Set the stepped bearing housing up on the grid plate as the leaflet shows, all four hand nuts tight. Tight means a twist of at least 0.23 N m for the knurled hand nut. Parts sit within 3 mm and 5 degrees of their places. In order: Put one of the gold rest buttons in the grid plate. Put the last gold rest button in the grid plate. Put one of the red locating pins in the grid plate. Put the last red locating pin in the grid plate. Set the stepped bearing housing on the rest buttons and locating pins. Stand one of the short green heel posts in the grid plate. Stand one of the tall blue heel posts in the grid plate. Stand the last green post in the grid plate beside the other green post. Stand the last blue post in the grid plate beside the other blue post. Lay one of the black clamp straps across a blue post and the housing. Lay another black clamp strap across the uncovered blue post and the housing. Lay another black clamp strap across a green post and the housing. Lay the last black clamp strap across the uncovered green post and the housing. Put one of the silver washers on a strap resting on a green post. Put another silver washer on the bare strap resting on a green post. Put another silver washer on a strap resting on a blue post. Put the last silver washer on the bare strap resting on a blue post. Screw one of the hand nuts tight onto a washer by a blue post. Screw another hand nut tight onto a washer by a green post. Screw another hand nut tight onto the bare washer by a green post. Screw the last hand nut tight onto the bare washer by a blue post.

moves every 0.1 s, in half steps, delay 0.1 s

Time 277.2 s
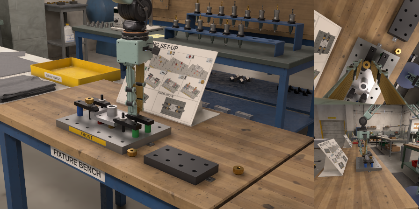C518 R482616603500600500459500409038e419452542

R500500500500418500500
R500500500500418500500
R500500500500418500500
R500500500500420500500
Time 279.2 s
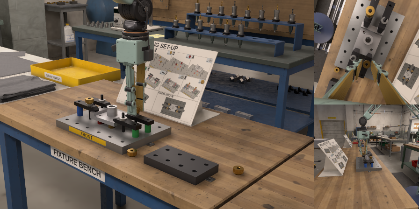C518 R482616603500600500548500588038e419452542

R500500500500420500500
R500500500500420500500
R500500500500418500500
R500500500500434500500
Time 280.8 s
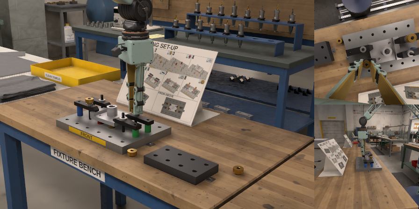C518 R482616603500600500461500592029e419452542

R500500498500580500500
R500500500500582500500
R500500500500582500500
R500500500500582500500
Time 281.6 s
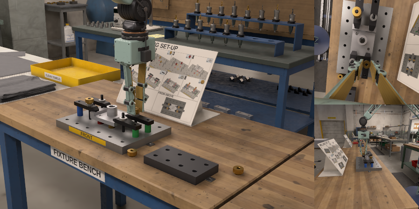C518 R482616603500600500573500569029e419452542

R500500498500580500500
R500500500500582500500
R500500500500582500500
R500500500500582500500
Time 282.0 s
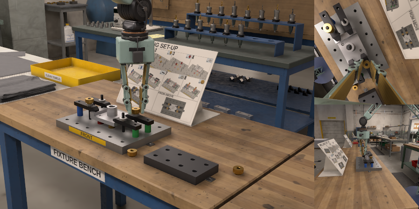C518 R482616603500600500599500515029e419452542

R500500498500582500500
R500500498500582500500
R500500498500582500500
R500500500500582500500
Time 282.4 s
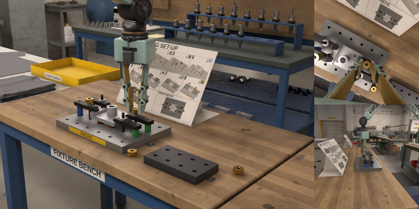C518 R482616603500600500589500454029e419452542

R500500500500580500500
R500500498500580500500
R500500498500582500500
R500500498500582500500
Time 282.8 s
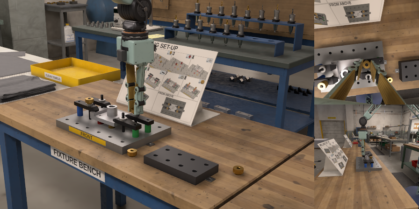C518 R482616603500600500547500412029e419452543

R500500500500580500500
R500500498500582500500
R500500498500582500500
R500500498500582500500
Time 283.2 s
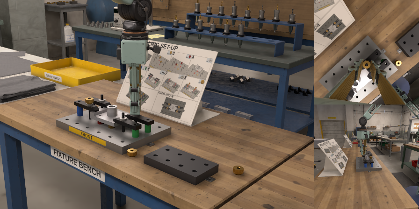C518 R482616603500600500487500401029e419452543

R500500498500582500500
R500500498500582500500
R500500498500582500500
R500500498500582500500
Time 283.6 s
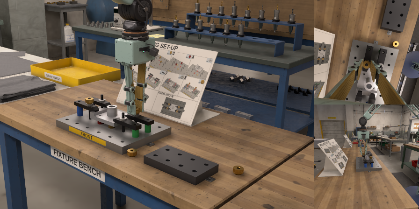C518 R482616603500600500433500426029e419452543

R500500498500582500500
R500500498500582500500
R500500498500582500500
R500500498500582500500
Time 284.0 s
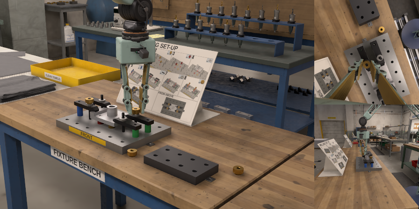C518 R482616603500600500402500479029e419452543

R500500498500582500500
R500500498500582500500
R500500498500578500500
R500500498500550500500
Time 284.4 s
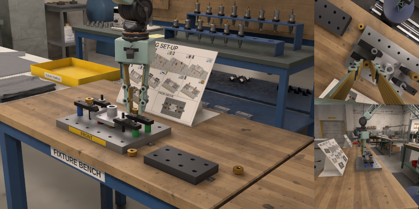C518 R482616603500600500405500532029e419452542

R500500498500518500500
hold
R500500498500500500500
R500500498500500500510
R500500498500500500508
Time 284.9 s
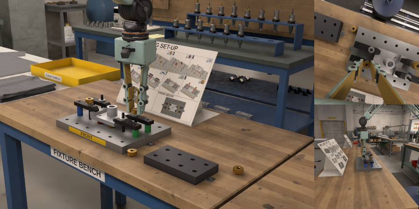C518 R482616603500600500415500552029e419452542

hold
hold
R500500502500496500500
R500500502500468500500
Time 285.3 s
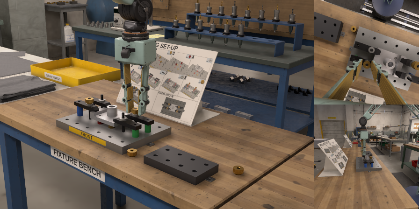C518 R482616602500600500415500553038e419452542

R500500500500436500500
R500500500500420500500
R500500500500418500500
R500500500500418500500
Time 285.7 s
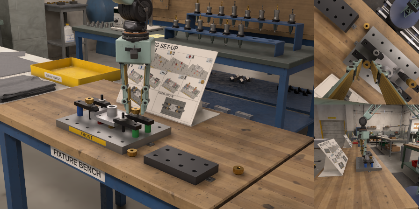C518 R482616603500600500401500516038e419452542

R500500500500418500500
R500500500500418500500
R500500500500420500500
R500500500500420500500
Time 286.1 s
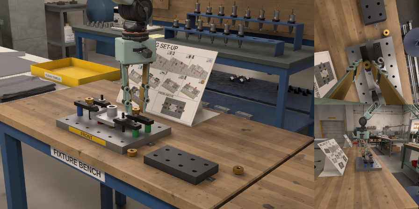C518 R482616603500600500410500456038e419452543

R500500500500418500500
R500500500500418500500
R500500500500418500500
R500500500500418500500
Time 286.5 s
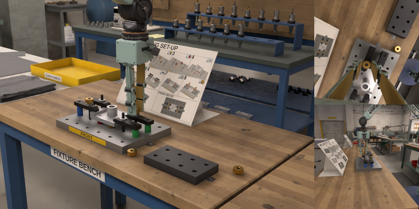C518 R482616603500600500459500409038e419452543

R500500500500420500500
R500500500500420500500
R500500500500418500500
R500500500500418500500
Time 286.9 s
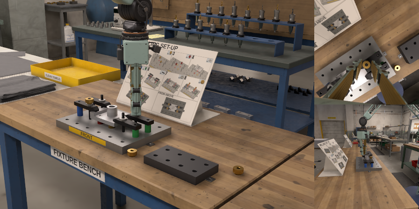C518 R482616603500600500518500402038e419452543

R500500500500418500500
R500500500500418500500
R500500500500420500500
R500500500500420500500
